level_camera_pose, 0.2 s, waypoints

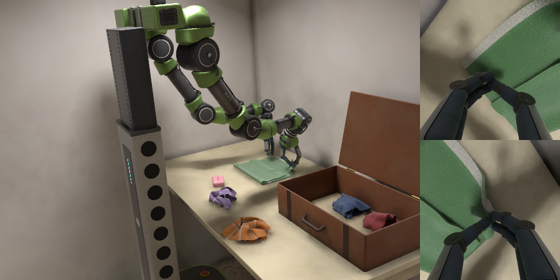R 326 765 1873, 12 99 6, 96 -10 -26, 0, tips 0 -8 146, 12 9 147, -12 9 147. L 242 766 2038, 12 99 6, -35 10 -93, 0, tips 0 4 143, 12 -2 146, -12 -2 145. Base. Camera 815, -3 31 95, 100 9 0
R582691718512599506596490474000t500500500i500500500m500500500 L560691760512599506465510407000t500500500i500500500m500500500 B500500500

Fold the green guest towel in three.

Rt500517492i500486493m500486493 L561692760511599505458509410021t500522502i500482501m500482501
